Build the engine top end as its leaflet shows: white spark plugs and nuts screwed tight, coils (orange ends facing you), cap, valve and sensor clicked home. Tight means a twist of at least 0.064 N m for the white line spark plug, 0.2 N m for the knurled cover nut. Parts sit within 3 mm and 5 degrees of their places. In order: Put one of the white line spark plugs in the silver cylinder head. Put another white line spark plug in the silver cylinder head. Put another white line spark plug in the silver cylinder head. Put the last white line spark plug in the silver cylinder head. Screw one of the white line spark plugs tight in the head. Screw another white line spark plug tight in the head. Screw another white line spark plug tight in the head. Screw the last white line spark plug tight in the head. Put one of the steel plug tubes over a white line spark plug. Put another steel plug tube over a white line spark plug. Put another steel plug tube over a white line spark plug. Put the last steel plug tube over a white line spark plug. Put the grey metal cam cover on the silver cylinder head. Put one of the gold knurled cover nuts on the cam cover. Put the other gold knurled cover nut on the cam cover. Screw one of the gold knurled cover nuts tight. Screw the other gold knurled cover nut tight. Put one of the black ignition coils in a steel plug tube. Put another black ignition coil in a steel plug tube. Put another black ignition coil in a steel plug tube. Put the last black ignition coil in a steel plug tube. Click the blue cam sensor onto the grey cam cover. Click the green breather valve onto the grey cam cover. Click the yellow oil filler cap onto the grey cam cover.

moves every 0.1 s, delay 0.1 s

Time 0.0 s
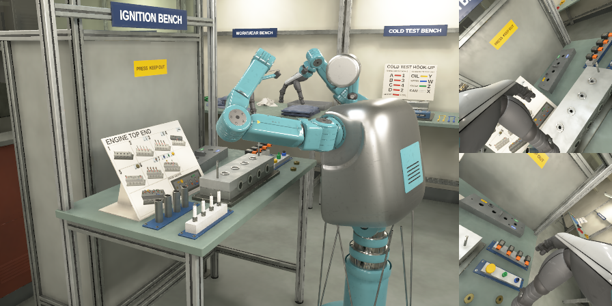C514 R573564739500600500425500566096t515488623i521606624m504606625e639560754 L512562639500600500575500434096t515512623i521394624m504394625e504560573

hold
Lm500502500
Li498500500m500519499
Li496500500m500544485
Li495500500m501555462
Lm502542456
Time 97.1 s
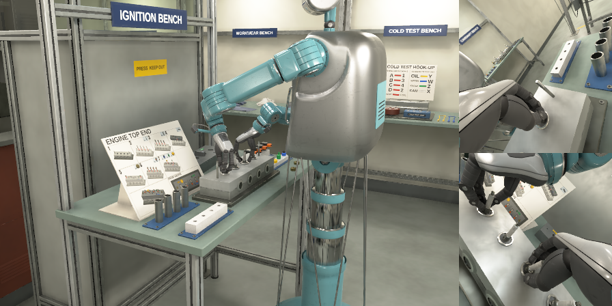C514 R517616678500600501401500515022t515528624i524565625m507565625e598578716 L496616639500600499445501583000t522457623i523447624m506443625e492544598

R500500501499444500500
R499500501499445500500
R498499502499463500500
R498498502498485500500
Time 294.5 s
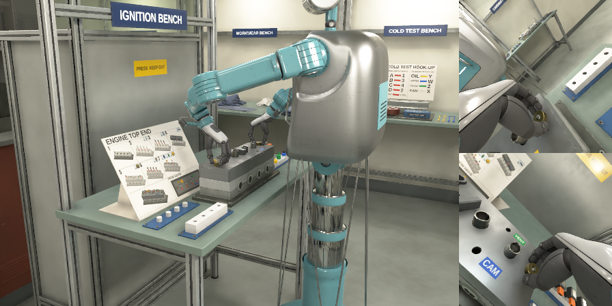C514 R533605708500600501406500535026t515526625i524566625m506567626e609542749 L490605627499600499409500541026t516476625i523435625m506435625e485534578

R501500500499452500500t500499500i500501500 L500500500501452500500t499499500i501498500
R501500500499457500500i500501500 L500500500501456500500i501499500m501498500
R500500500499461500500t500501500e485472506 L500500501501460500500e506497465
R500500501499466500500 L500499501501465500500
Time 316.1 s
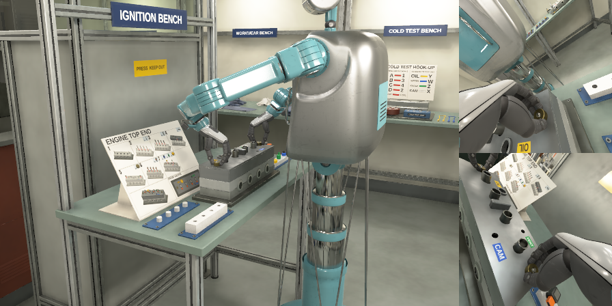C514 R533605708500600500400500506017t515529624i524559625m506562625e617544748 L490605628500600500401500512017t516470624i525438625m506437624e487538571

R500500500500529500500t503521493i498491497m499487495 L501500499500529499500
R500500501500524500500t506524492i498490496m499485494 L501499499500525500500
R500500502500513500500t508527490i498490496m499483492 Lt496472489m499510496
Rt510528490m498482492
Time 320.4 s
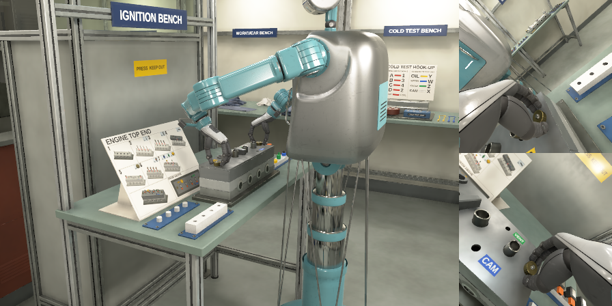C514 R534605709500600501408500540030t515524624i524569626m506570625e614550745 L489605627500600500406500535030t515476624i524430625m507431625e486537576

R499500498500480500500 L501500503500481500500
R499500497500479500500 L500500502501490500500
R499500497499483500500
hold
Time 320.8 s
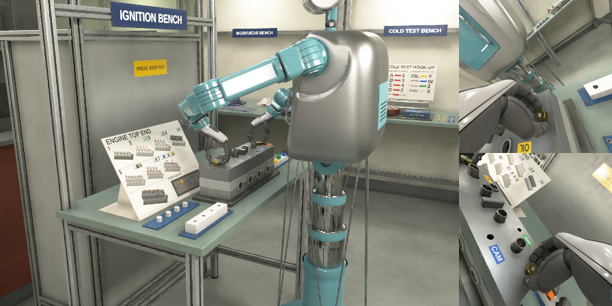C514 R533605708500600501401500510030t515524624i524569626m506570625e617544748 L490605628500600500400500510030t515476624i524430625m507431625e487538571

R500500500500498500500
hold
hold
Rt500504500i500494500m500495500 Lt500496500i500505500m500505500
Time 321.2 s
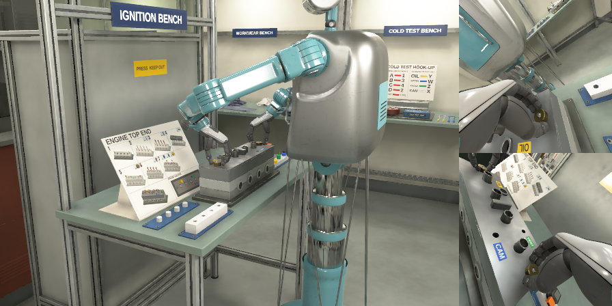C514 R533605708500600500400500502030t515524624i524569626m506570625e617543748 L490605628500600500400500510030t515476624i524430625m507431625e487538571

hold
Rt500504500i500494500m500495500 Li500505500m500505500
Rt500499500i500494500m500495500 Lt500501500i500505500m500505500
Ri500494500m501500500 Li500505500m500505500
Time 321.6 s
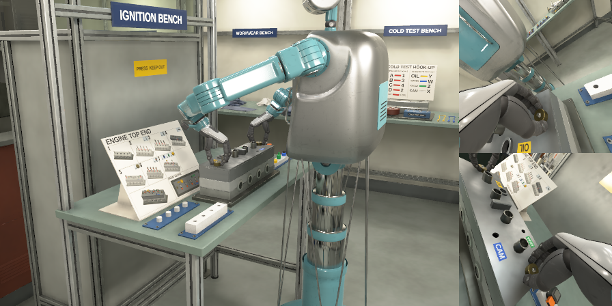C514 R533605708500600500400500503023t515527624i524563626m506565626e617543748 L490605628500600500400500510023t515473624i524435625m507436626e487538571

Ri500494500 Lt500497499i500501499m499502499
Rt501505499i500497499m500497499 Lt501486497i499505498m499506497
Rt501514497i499494497m499492497 Lt502476493i498510496m499510495
Rt501514497m499492497 Lt502474491i498513496m499512494
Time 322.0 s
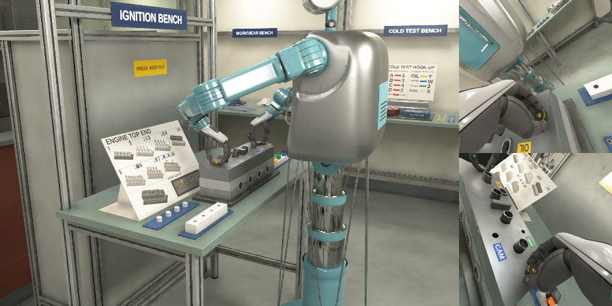C514 R533605708500600500400500503021t515526624i524559626m507565626e617543748 L490605628500600500400500510019t515472624i524437625m506438625e487538571

Rt501515496i498493497m500492497 Lt502475491i498514496m499513494
Rt501517495i498493497m500490496
Rt501518494i498492497
Rt501518495 Li497513495
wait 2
R500500501500512500500 L501499500500512500500
R499500501500524500500 L501499500500524500500
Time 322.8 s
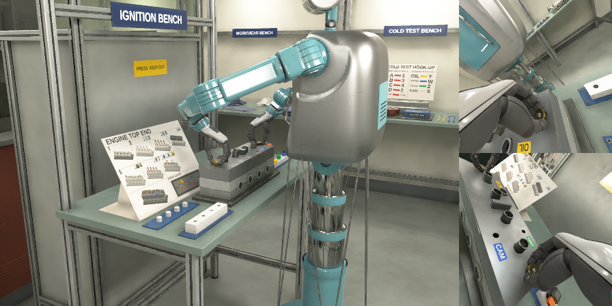C514 R533605708500600500400500505017t515529624i524558625m506564625e617543748 L490605628500600500401500511017t516470624i524438625m505439625e487538571

R499500501500529500500t501519493m499488495 L501499500499530500500
R500499502500528500500t501518494e488517490 L501499499499528500500t498475491m501510496e498495520
R500499503501518500500t503520493m499487495 L500499498499518500500
R501499503501507500500t505522492i499493497m499485493 Lt492475491i498515495m501507497
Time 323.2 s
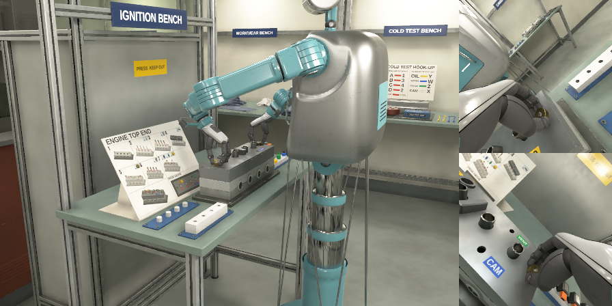C514 R533605707500600499409500542015t512530623i523555624m506564625e613551744 L490605629500600500412500548016t523470624i524437625m505442624e487537579

Rt506523491m499484493 Lt490475491
Rt506524491i498492497m499482492 Lt489475491
R501499504501502500500 L500500497500502500500t488475490
R501499504501505500500 L499500496500505500500
